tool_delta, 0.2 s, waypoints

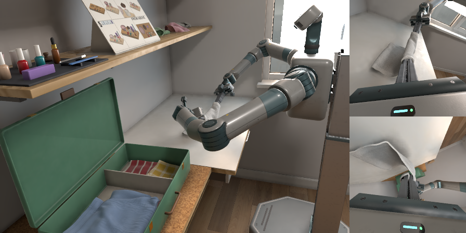R 224 597 1608, -47 44 -77, 63 -44 -64, 3. L 113 598 1421, 44 44 78, 87 -44 -24, 3. Base. Camera 738, -2 38 93, 100 7 0

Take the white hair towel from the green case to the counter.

R500498499500500500497 L500498498500500500497 B497500500
